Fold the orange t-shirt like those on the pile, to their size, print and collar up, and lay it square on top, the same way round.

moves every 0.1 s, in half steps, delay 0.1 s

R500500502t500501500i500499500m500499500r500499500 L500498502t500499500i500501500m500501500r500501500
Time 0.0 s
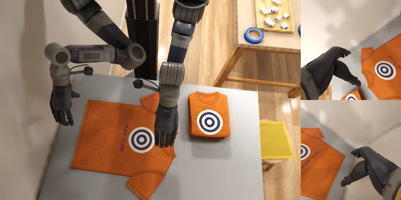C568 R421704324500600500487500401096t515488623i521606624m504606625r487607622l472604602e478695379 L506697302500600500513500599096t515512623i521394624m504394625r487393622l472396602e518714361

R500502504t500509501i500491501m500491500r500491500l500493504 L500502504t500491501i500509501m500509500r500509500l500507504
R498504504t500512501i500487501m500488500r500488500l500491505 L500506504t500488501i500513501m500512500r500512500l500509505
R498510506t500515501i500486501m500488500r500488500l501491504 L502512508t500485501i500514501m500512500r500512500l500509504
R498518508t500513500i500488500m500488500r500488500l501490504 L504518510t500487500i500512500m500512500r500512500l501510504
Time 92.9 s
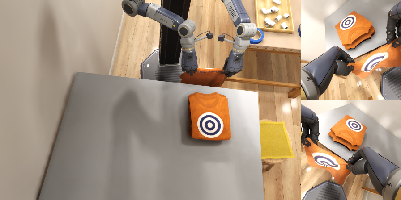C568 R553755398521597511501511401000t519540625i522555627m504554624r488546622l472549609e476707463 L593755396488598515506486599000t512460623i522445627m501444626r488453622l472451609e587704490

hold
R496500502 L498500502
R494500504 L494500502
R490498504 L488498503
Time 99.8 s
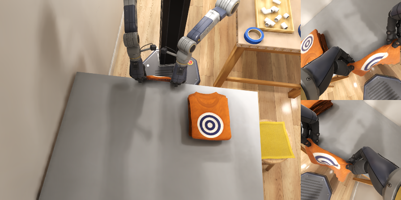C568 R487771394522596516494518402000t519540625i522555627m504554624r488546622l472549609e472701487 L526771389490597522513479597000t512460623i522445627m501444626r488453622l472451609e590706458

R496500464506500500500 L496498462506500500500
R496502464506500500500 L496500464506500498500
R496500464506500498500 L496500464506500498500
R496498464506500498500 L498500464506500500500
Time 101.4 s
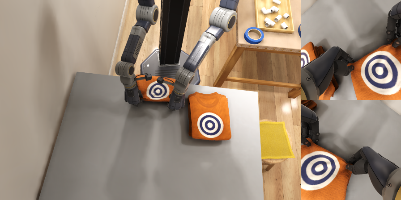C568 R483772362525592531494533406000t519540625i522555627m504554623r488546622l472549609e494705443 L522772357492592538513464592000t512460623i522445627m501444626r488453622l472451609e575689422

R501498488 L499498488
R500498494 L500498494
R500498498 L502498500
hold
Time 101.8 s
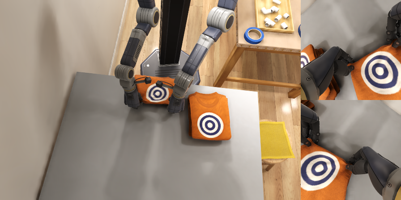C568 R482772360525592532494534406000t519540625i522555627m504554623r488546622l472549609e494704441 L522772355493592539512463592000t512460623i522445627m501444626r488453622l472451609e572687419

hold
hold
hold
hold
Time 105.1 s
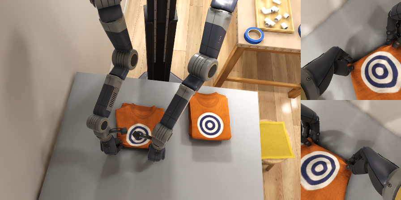C568 R458772302525591533494535406000t519540625i522555627m504554623r488546622l472549609e470704384 L497772297493592539513462592000t512460623i522445627m501444626r488453622l472451609e548687362

hold
hold
hold
hold
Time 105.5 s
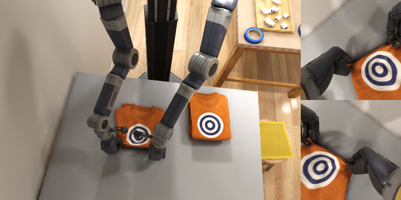C568 R459771303525591532494535406000t519540625i522555627m504554623r488546622l472549609e470704383 L498772298492592539513462592000t512460623i522445627m501445626r488453622l472451609e548686362

hold
hold
hold
hold
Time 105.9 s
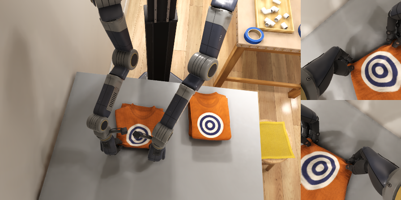C568 R458772303525591532494535406000t519540625i522555627m504554623r488546622l472549609e470704383 L498772297493592539513462592000t512460623i522445627m501445626r488453622l472451609e548686362

hold
R500496500 L500496500t509459475
Rt501536480i497476489m501495498r499505500l499504501 L500494500t507468483i497521490m503509495r499495501l499495501
R500494498t498511494i499497498m500506501r500511501l498512501 L502494500t504495497i499497499m502494499r499483501l498484502
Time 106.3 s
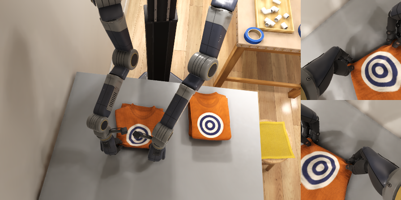C568 R458771302525591532494535406000t519540625i522555627m504554624r487547622l472550609e470704383 L498771297493592539513462592000t512460623i523445627m501444626r488452622l472450609e548686362

R502492498t496487499i499512499m500516502r500520501l499519501 L502492500t502519502i499482500m501482500r499470502l499477501
R502492498t496481500i500517499m500517501r500521501l501519499 L500492500t502526501i499479499m502482499r500480499l501478499
R500492498t496478501i499517498m500513501r500513499l501512499 L502492498t502527501i498481498m502483500r501491498
R500492500t499489500i500508499m500505500r500507499l501507499 L502492500t500512500i499491499m501493500r501495498l502492499
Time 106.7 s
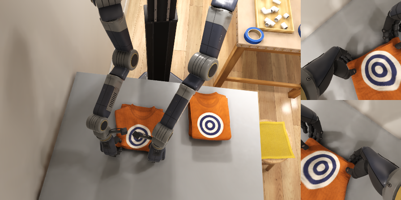C568 R458770301525591532494535406032t515524624i521571626m504571625r487570623l472571610e470704382 L498770296493592539513462592043t515482625i522425626m504425625r487427622l471424610e548686361

R500492500t500497500i500501499 L500490500t500502500i499498500
R502492500t500501500i500498500m500499500 L502490500
R502488498 L502488498t500498500
R502484498t500501500 L502486500
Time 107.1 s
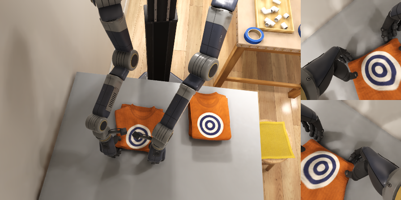C568 R458768301525591532494535406036t515521624i521572625m504572625r487572622l472574609e470704382 L498768296493592539513462592047t515484624i521422626m504422625r488423622l473421610e548686361

R500482500 L500482500
R500476500 L502476502
R502474502 L502472502
R502482502 L502482502
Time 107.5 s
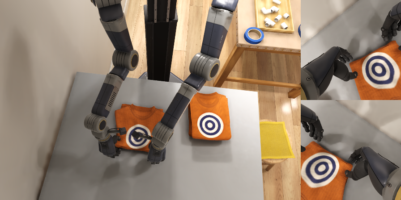C568 R458763300525591532494535406035t515522624i521572625m504572625r487572622l472574609e470703382 L498764295493592539513462592047t515484624i521422626m504422625r488422622l473421610e550687362

hold
hold
hold
R500498504 L504498502
R500496506 L508496502
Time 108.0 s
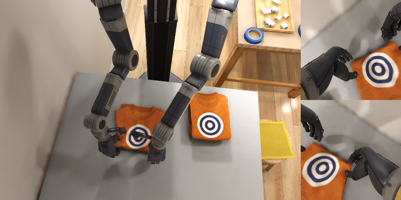C568 R458763301525591532494535406035t515522624i521572625m504572625r487572622l472574609e470703382 L498763295493592539513462592047t515484624i521422626m504422625r488422622l473421610e550687362

R500494510498500502500 L514494503
R497492514496500504500 L520494501
R495492518496500504500 L526492499500500498500
R493490520496500502500 L532490499
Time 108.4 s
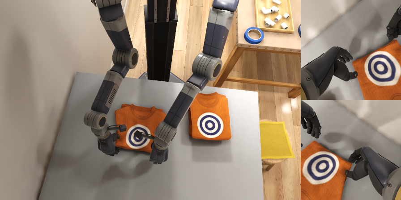C568 R457761303523593530494532406035t515522624i521572625m504572625r487572622l472574609e470705386 L502762295493592539512462592047t515484624i521423626m504422625r488422622l473421610e553688363

R493488526494500504500 L538490498500498498500
R491488530494502506500 L546490496
R491488534494502506500 L552490498500500498500
R492490536494500504500 L558492497498500496500
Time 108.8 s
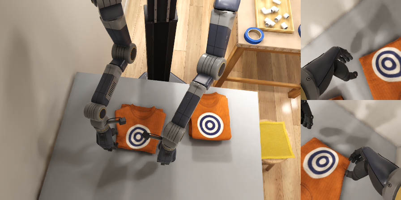C568 R455759309520595526492528404035t515522624i521572625m504572625r487572622l472574609e467706395 L512760294494592539511462592047t515484624i521423626m504422625r488422622l473421609e559691365

R492494538492500506500 L560496497
R492496540492500506500 L560498497500498498500
R492500542492500506500 L560500497500498498500
R494502542492500506500 L560500497500500496500
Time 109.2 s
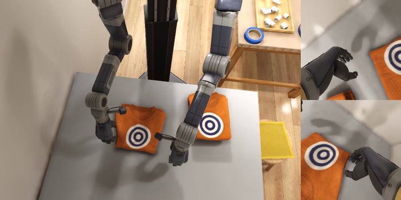C568 R453759317515597520491521403035t515522624i521572625m504572625r487572622l472574609e461707408 L525759292496592538509462592047t515484624i521423626m504422625r488422622l473421610e565693367

R494504542492502506500 L562500497500500496500
R494504542492502506500 L562500499500498496500
R496504542492500508500 L560502501
R498506540492500508500 L560502499498498498500
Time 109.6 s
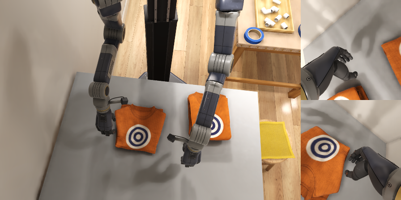C568 R451760326510599513489514402035t515522624i521572625m504572625r487572622l472574609e454704422 L539760291498592538508462592047t515484624i521423626m504422625r488422622l473421610e569695369

R500508540492502506500 L560502499498498496500
R502508538494502506500 L558504501
R502512536494500506500 L556508502500500498500
R502516534492500506500 L556512504500500498500
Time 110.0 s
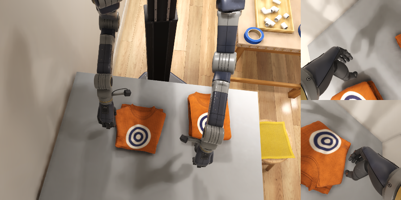C568 R451762334506600508488508401035t515522624i521572625m504572625r487572622l472574609e448699433 L552761291499593538506462592047t515484624i521423626m504422625r488422622l473421610e573696371

R505518530494500504500 L552514506500500496500
R505518526494500504500e489486524 L546514506
R503518524494500504500e493488520 L538514504498498498500
R503516520496500504500e499490516 L532514505
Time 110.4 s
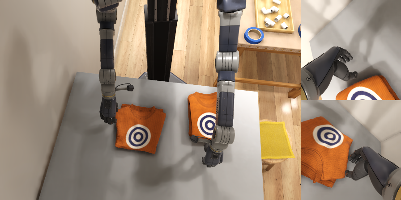C568 R452766339502600503487503401035t515522624i521572625m504572625r487572622l472574609e446696440 L562765292501593537505463593047t515484624i521423626m504422625r488422622l473421610e576696373

R501514514496500504500 L526512507500500498500
R501512512 L520508505500500498500
R502508510498502502500 L514504503
L508502502
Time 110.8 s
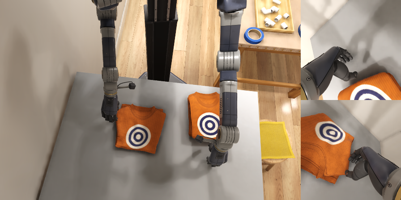C568 R452769342500600500487500401035t515522624i521572625m504572625r487572622l472574609e447694442 L567767292501593537504463593047t515484624i521423626m504422625r488422622l473421609e577696374

hold
hold
R500500502
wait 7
L500500504
L500500506
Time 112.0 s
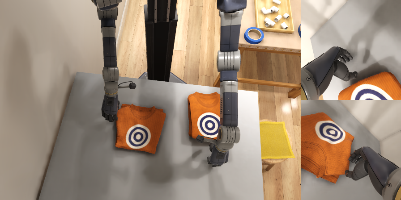C568 R452769342500600500486500401035t515522624i521572625m504572625r487572622l472574609e448694442 L567767293501593537504463593047t515484624i521423626m504422625r488422622l473421609e577696374

L500498508
L500498510
L502500510
L502500510
